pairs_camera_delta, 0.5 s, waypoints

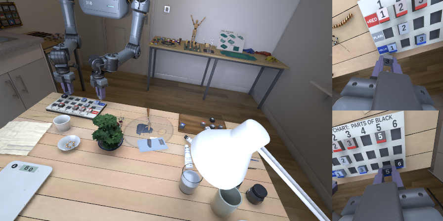R -594 -119 945, -13 80 59, -98 -19 4, 24. L -399 -93 954, -13 79 60, -80 -44 41, 24. Base. Camera 616, 13 -79 -59

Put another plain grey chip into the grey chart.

R: position x=+1 y=+0 z=+0 grip=-24 | L: position x=+1 y=+0 z=+0 grip=-24 | base forward=-1 left=-26 turn_left=+0.0
